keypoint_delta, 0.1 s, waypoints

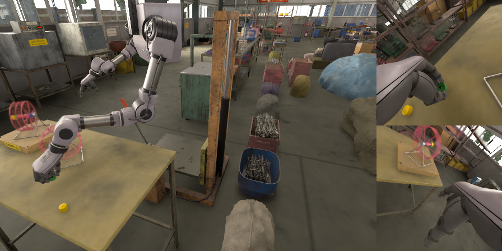R -705 479 1328, 0 100 0, -89 0 -45, 71, tips 15 -12 123, 26 104 124, 5 44 74, -11 40 67, -27 38 60. L -562 565 597, -8 99 13, 72 -3 69, 20, tips 15 -29 124, 22 -64 125, 5 -64 125, -12 -41 59, -27 -39 53. Base. Camera 625, 0 49 87, 100 1 0

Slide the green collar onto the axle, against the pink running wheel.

R500500500504500503496500499t500500500i500501500m500500500r500500500l500500500 L509498493473490524493492544t501495499i500503499m500501499r500500500l500500500 B500500500
